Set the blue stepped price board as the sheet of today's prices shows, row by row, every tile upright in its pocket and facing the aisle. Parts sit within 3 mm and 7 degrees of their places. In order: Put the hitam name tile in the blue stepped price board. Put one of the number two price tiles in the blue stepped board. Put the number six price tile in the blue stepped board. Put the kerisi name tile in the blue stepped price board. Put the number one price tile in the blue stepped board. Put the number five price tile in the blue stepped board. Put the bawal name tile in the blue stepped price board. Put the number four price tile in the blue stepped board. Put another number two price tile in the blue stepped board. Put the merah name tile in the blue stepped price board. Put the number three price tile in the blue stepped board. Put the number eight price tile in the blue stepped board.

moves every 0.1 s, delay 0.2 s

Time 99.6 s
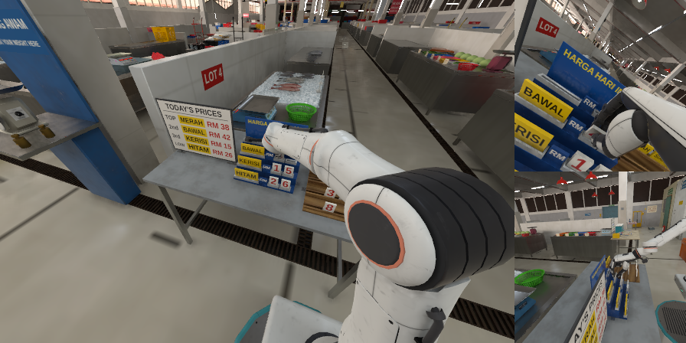C542 R529618421510595530532469589004t521552676i534576678m509577677r486560579l469559572e540536275 E520542

R502501503
R502501503
hold
hold
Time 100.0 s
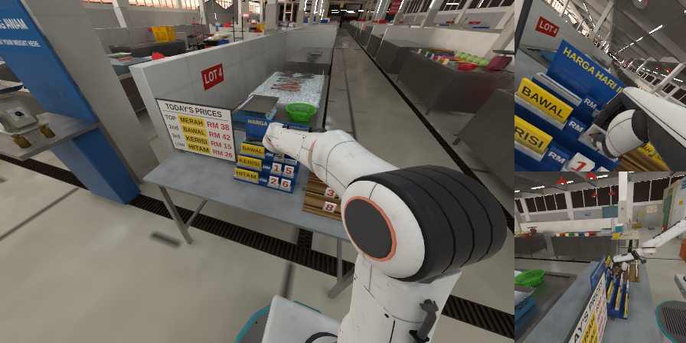C542 R530620423510595530532469589004t521552676i534577678m509577678r486560579l469559572e540537276 E520542

hold
R501499499t501506499i499497499m500497499
Rt500499500i500499500m500499500
R501499500i500501500m500501500
Rt500498500i500501500m500502500
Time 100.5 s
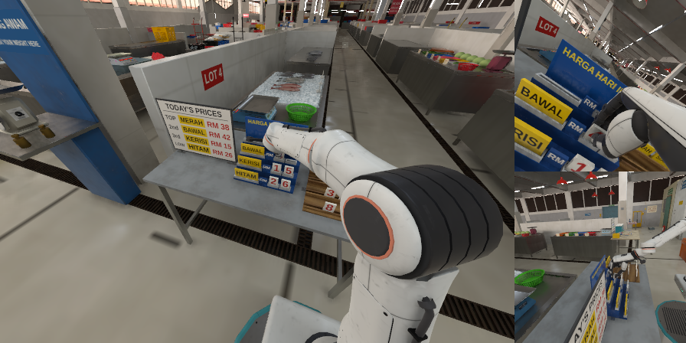C542 R530620423510595530532469589004t521552676i534577679m509578678r486560579l469559572e540537277 E520542

Rt500499500i500503500m500503500
R501498499t500498500i500503500m500505500
R500492497t500497499i500504499m500507500
R501486494t500497500i500503500m500508501
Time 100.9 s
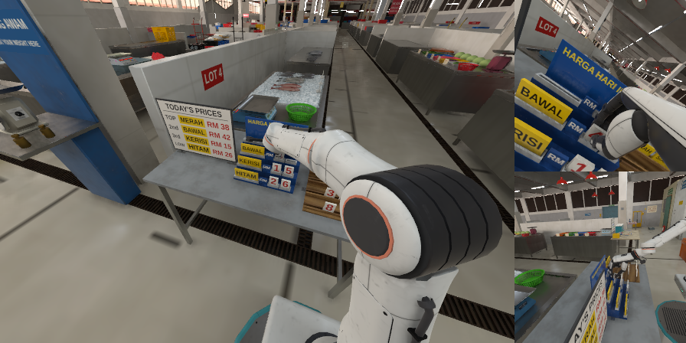C542 R530620423510595530532469589008t521549676i534579679m509578677r486560579l469559572e539537277 E520542

R505482489t500499500i500503500m500505501r500499502l500499502
R512483483499500500500t500501500i500503500m500502500r500499505l501498505
R524489475498500500500t500502500r500499504l500498504
R535497469497500501500t500499501i500503500m500501500r500498509l501498507
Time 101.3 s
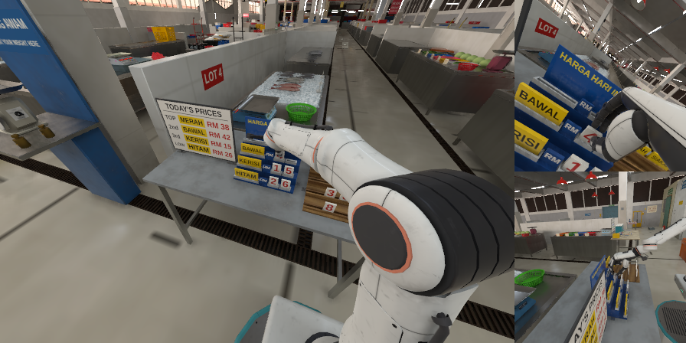C542 R531614420510595530532468589017t521546676i534583678m509586678r486559580l469559573e540536273 E520542

R541503467497500502500r499499506l500499505
R542506467497500501500m500501500r499500505l501500504
R542507467496500501500r500500503l501500502
R543507466496500501500r500500503l501500502
